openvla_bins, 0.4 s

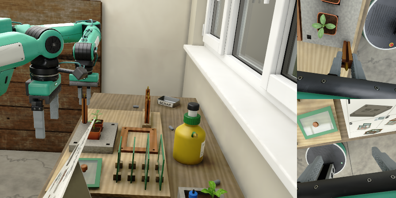R -260 63 771, -6 94 33, 2 33 -94, 110. L -265 11 1240, -6 94 33, -100 -5 -3, 19. Base. Camera 567, 6 -94 -32

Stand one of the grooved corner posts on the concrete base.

128 128 128 128 128 128 255 128 130 129 128 128 128 0 128 128 128
